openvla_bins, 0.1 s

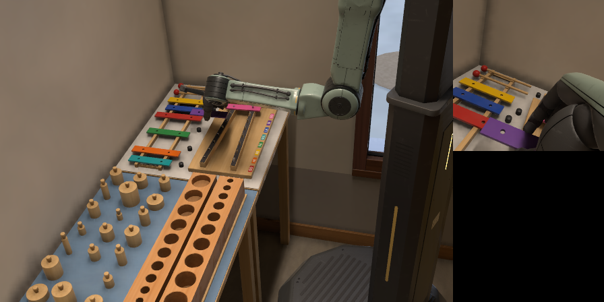R -55 -126 1834, -21 61 76, 29 -71 65, 11, tips 20 36 148, 20 78 150, 9 54 76, -14 51 67. Base. Camera 1814, -8 -80 -60

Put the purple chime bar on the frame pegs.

144 124 132 131 128 127 0 128 128 128 128 128 128 128 128 128 128 128 128 128 128 128
